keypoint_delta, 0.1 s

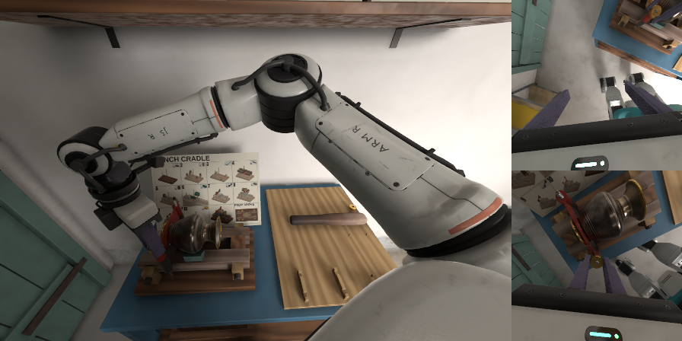R -245 384 229, 0 100 0, 84 0 -55, 29. L -318 251 -21, 0 100 0, 84 0 55, 128. Base. Head -33 35. Camera 599, 0 58 82, 100 0 0

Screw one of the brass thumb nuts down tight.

R500501500530500492471500511 L500500500 B500500500
